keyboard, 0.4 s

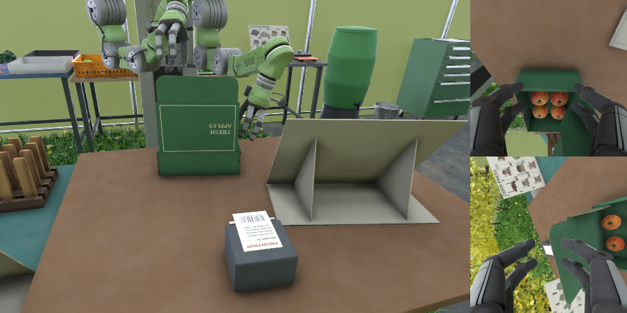R -166 142 825, -1 68 -73, 16 72 67, 40, tips 18 -28 147, 18 28 146, -18 27 146, -18 -27 146. L 44 362 908, -34 94 -3, 9 0 -100, 78, tips 19 47 146, 18 -47 147, -18 -47 147, -18 48 147. Base. Camera 486, 2 45 89, 100 -3 0

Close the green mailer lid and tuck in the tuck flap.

R> d47 f18 s17 k3 q10 j6
